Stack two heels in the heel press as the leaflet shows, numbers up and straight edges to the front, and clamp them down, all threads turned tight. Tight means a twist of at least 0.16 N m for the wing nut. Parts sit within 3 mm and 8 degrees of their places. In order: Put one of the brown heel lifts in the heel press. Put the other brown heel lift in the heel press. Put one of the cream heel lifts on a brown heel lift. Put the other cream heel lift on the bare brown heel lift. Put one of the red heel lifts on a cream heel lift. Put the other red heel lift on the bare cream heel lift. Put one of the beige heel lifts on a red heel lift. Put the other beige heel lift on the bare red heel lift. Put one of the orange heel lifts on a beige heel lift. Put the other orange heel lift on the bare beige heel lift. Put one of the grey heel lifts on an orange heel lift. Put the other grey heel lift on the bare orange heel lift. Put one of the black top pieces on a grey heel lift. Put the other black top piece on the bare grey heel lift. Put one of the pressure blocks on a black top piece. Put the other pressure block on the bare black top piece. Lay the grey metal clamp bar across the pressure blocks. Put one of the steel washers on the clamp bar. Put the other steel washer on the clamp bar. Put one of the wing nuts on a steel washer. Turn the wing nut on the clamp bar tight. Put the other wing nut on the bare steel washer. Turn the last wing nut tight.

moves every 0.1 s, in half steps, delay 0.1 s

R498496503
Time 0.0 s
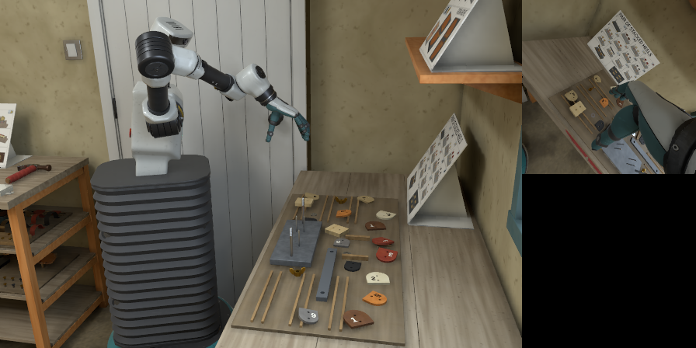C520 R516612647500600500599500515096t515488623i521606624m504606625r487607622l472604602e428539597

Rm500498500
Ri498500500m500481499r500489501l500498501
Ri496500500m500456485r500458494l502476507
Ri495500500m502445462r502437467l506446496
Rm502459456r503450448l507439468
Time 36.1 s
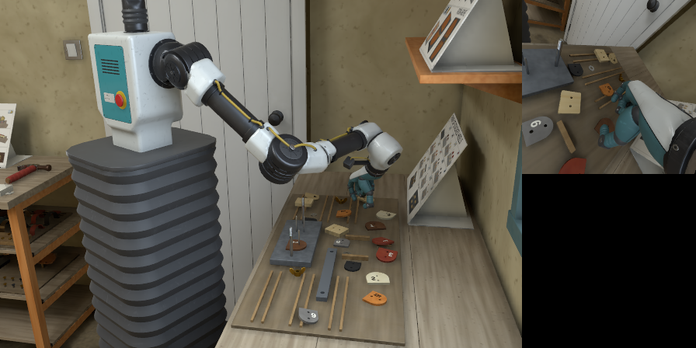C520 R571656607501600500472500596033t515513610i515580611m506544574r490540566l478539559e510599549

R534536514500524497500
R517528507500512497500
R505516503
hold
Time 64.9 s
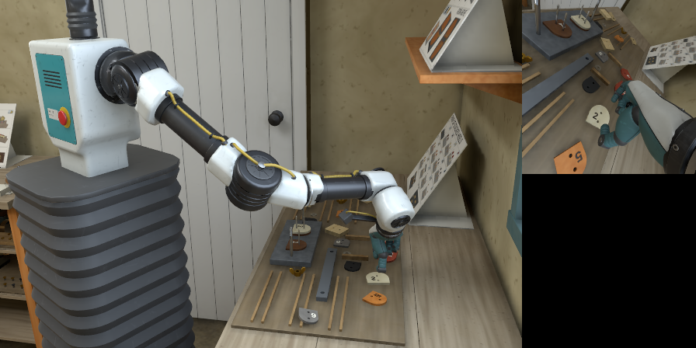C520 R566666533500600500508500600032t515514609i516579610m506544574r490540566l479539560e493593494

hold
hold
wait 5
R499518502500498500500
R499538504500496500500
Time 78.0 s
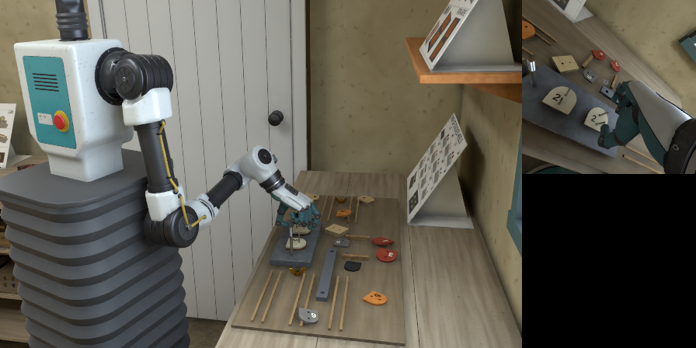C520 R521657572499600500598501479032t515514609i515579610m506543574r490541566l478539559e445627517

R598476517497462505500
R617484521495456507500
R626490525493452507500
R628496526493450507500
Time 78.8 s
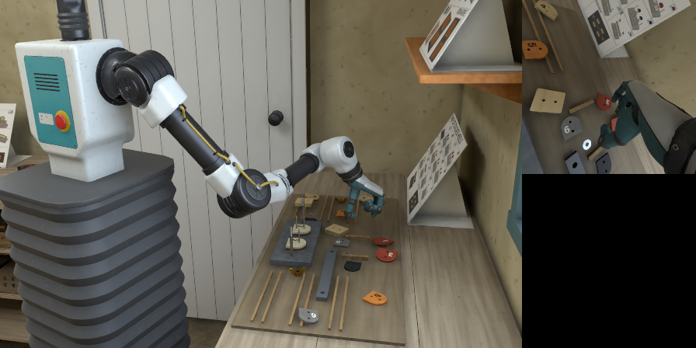C520 R569655580493599488591511540032t515514609i515579610m506543574r490541566l479539560e486611523

R555538512498478499500
R527536507498486499500
R508524503
R499510502
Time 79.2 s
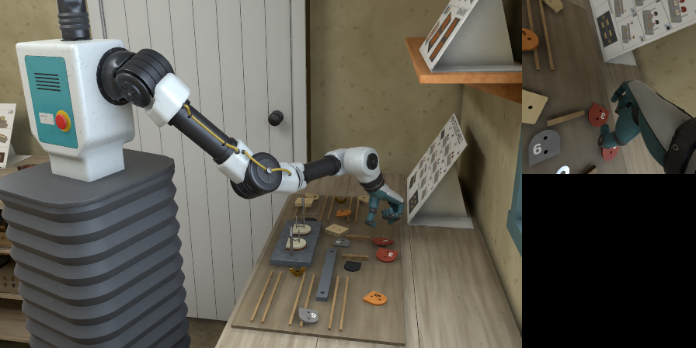C520 R580663582494599485584513553032t515514609i515579610m506543574r490541566l479539560e493605535

hold
hold
hold
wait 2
R497496498
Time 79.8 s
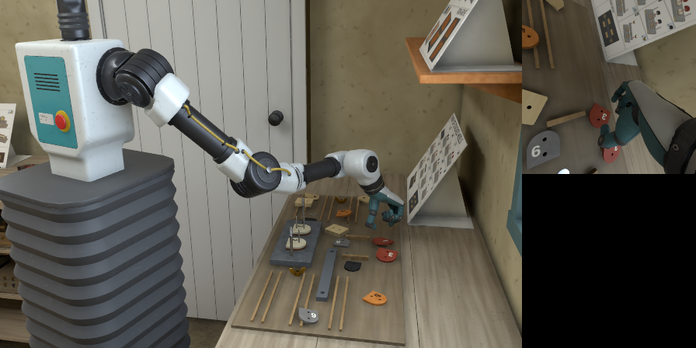C520 R580664582495599485584512553032t515514609i515579610m506543574r490541566l479539560e492605537

hold
hold
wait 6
R493518495501498498500
R491538491502498497500
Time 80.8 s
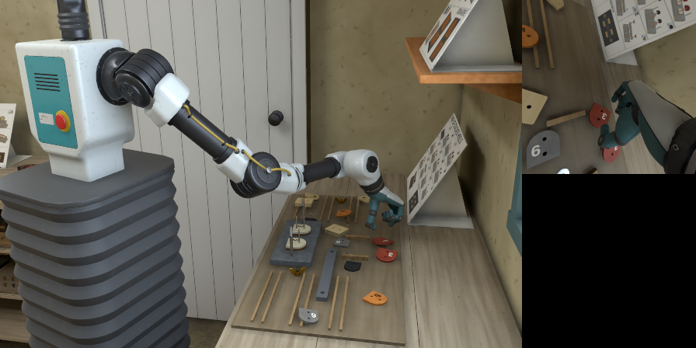C520 R580665582495599485584512553032t515514609i515579610m506543574r490541566l479539560e492605536

R491544491502498497500
R497532493
R498520496
hold
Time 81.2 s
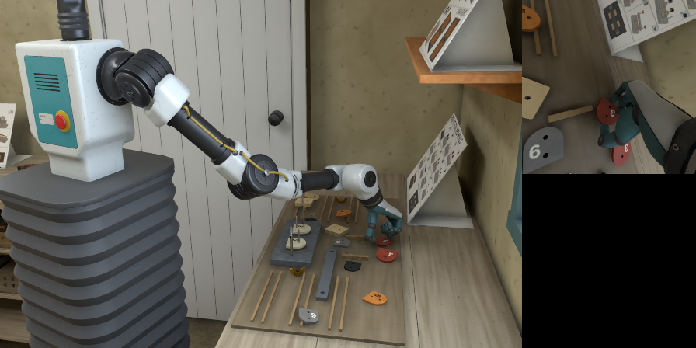C520 R579674580497599486583510554032t515514609i515579610m506543574r490541566l479539560e491606537

R497498500
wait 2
R496496499
Rt501504498i501496498
Rt501505498
Ri501496498
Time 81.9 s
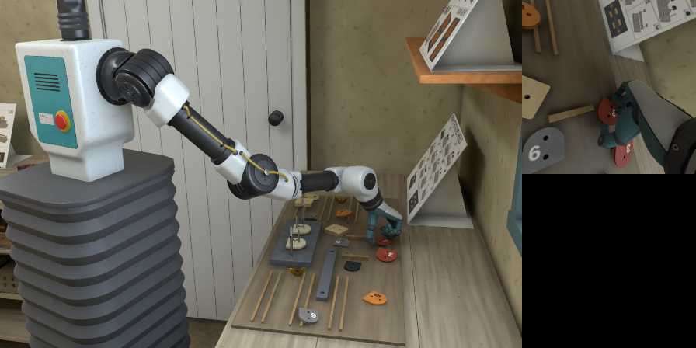C520 R579674580497599486583510554031t516515608i516579609m506543574r490541566l479539560e491606537

Rt500500501i500501500
Rt500502500i500498500m500500498r500500498l500500498
Rm500500497r500500497l500500497
Rt500505498i500495498m500500497
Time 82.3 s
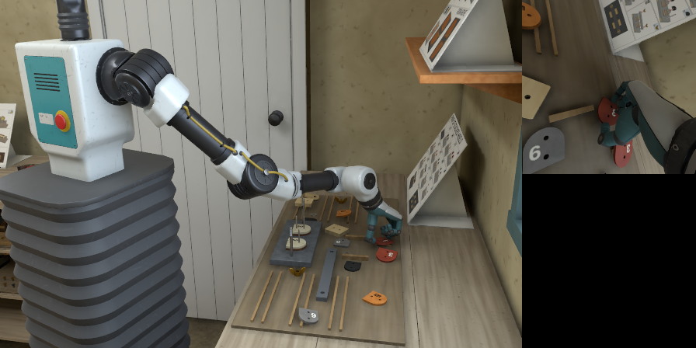C520 R579674580497599486583510554028t516517608i516577608m506543573r490541565l479539559e491606537

R498498499m500500497r500500497l501500497
Ri501495498m500500497r500500497
Rt500506499i501494499m500500497l500500498
Rm500500497r499500497l500500498
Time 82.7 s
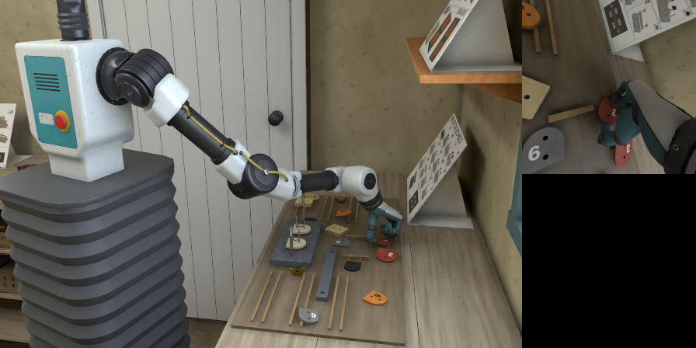C520 R579674580497599486583510554028t516518607i516577608m506543569r491540562l479539556e491606538

hold
Rm500500497r500501497l500501498
hold
hold
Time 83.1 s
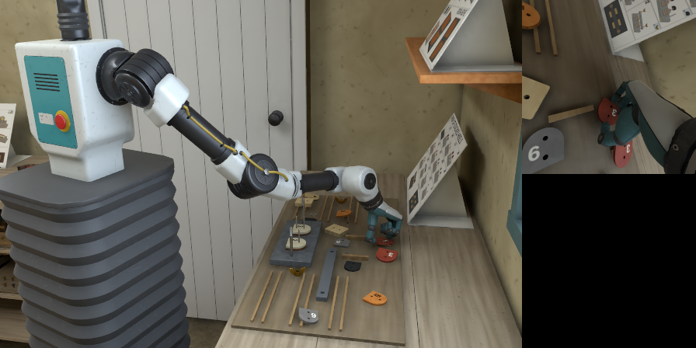C520 R579674580497599486583510554028t516517607i516577608m506543566r490540559l479539553e491606538

R496492499m500501498r500501499l500501499
R496488499
R498484499
R497478500i501494498m500501499r499501499l500501499
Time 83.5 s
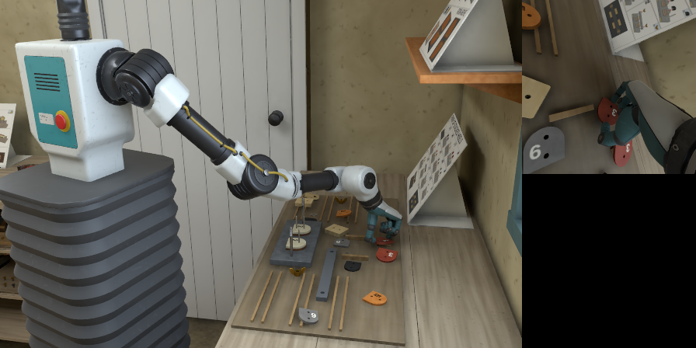C520 R579673580497599486583510554028t516518607i516577608m506544563r490542557l478541552e491606537

R496466499500498500500
R491454499500494500500
R477442494501476498500
R459436493503456500500
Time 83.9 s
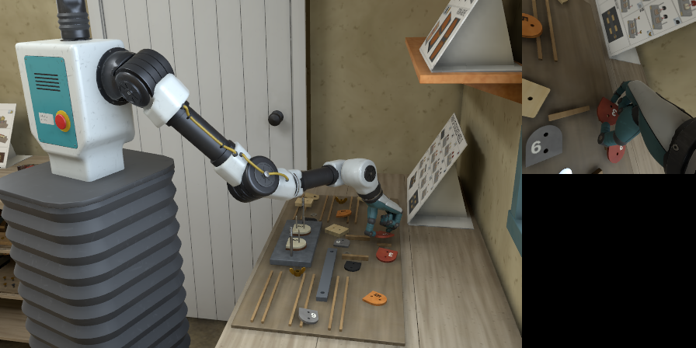C520 R578666580497599486581510557028t516518607i516577608m506545562r490542556l478542551e491607529

R441440490504440501500
R432450489504428501500
R428462488505424503500
R428470491505424503500
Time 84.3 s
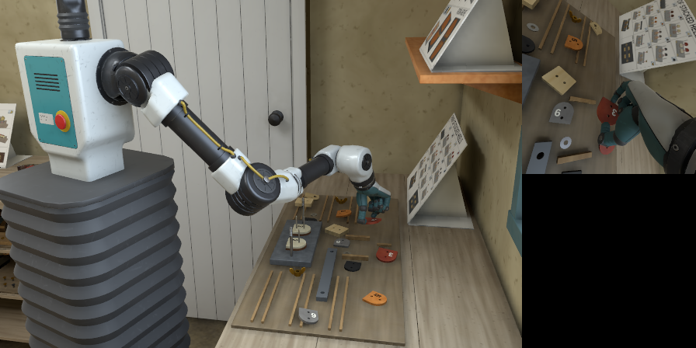C520 R566655578504599489548508587028t516518607i516577608m506545562r490542556l478542551e493603509

R428480491505422503500
R426486490504420505500
R429490489504424505500
R431494491504424505500
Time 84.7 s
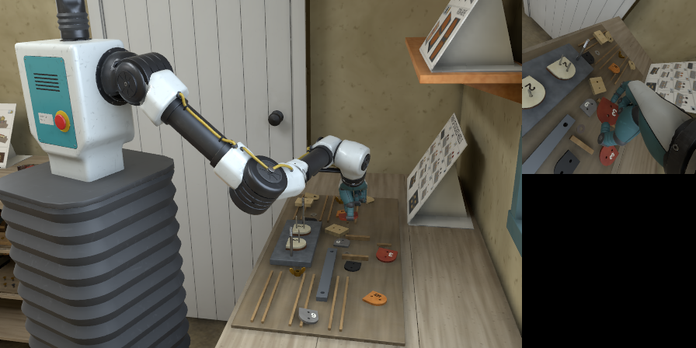C520 R553652576507600493500507600028t516518607i516577608m506545562r490542556l478542551e495597500

R431498491503422507500
R431498491503422507500
R429500489501422506500
R431500491501424506500
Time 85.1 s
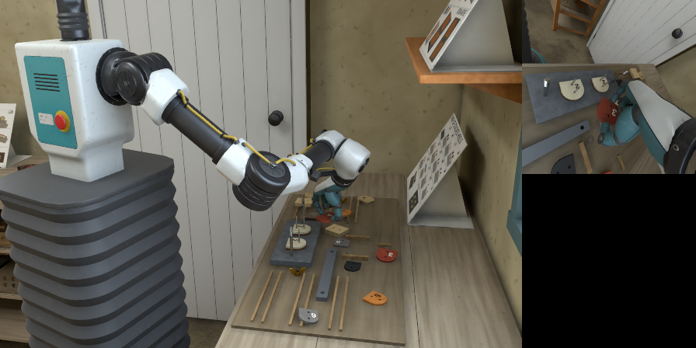C520 R539652574505600499447504585028t516518607i516577608m506545562r490542556l478542551e497595499

R434500493500426507500
R441502493498432506500
R449504493497442505500
R459506496498454503500
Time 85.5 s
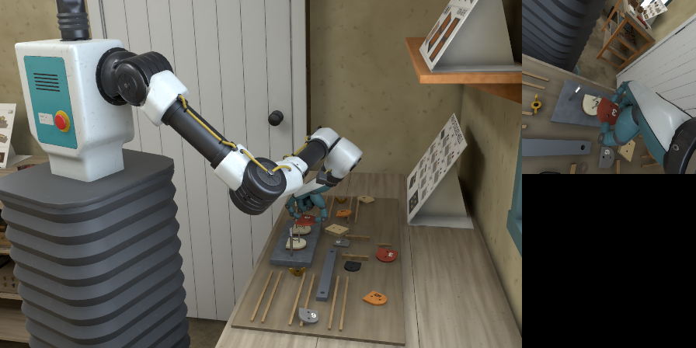C520 R525653572502600501411501546028t516518607i516577608m506545562r490542556l478542551e494601506

R470510498499468502500
R481512499499482502500
R490506500499492502500
hold
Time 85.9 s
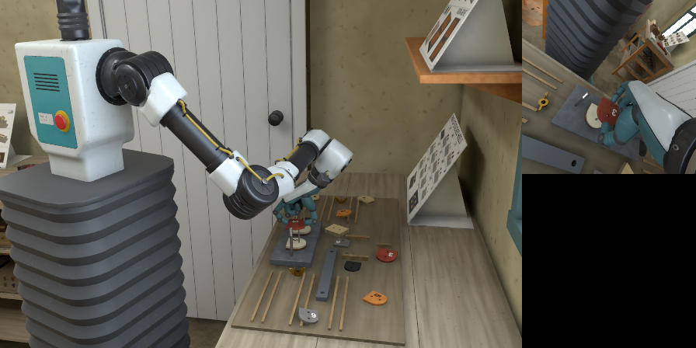C520 R519655572500600500403500523028t516518607i516577608m506545562r490542556l478542551e490606512

R497498500
hold
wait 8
R498498499500502500500
R498502499
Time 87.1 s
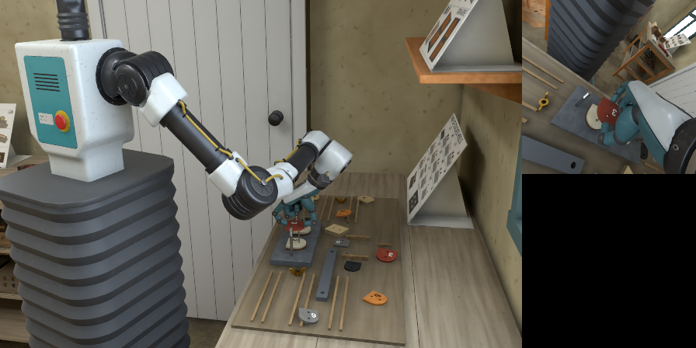C520 R518656572500600500402500522028t516518607i516577608m506545562r490542556l478542551e490606512

R498506499
R500506500
R499506502
R499506502
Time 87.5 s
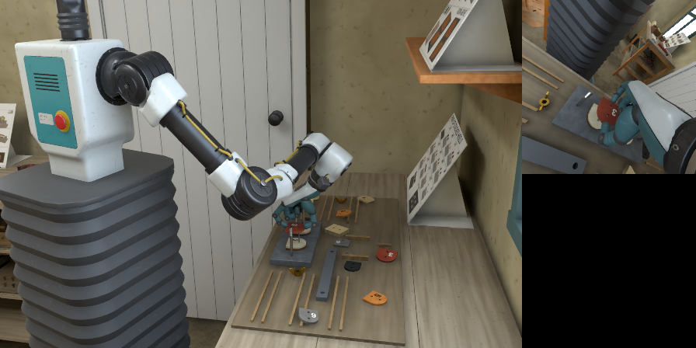C520 R518657571500600500403500523028t516518607i516577608m506545562r490542556l478542551e489607512

R497508500
R498512499
R497518500
R497520500
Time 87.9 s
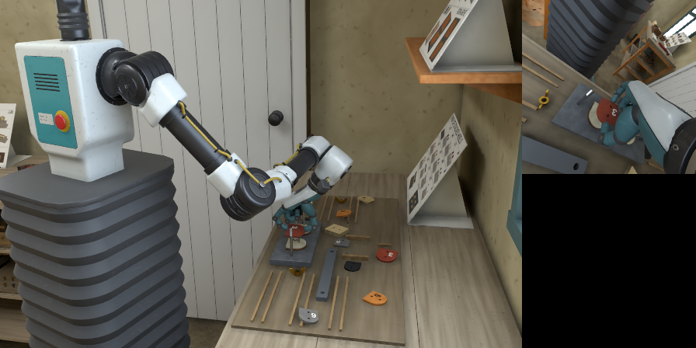C520 R519660571500600500403500522028t516518607i516577608m506545562r490542556l478542551e489608513

R497520500
R498518499
R498518499
R498512499
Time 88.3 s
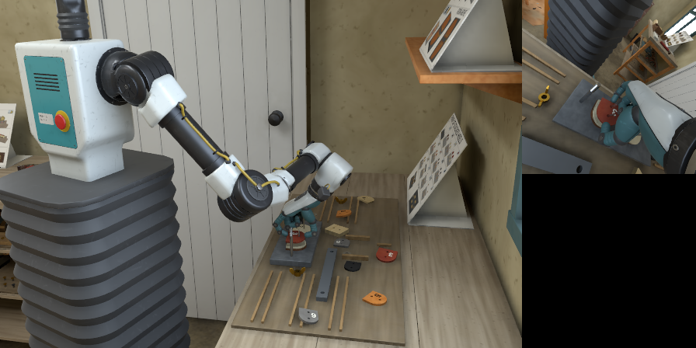C520 R519665571500600500403500522028t515518607i516577608m506545562r490542556l478542551e487610515

R498506499
hold
R497498500
R497498500
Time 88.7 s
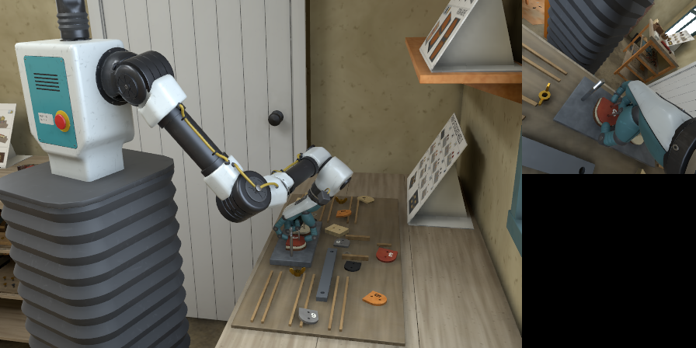C520 R519667571500600500403500522029t516518607i516577608m506545562r490542556l478542551e486610516

hold
Rt501504499i500496499
Rt500501500i500499500
Rt500499500i500501500
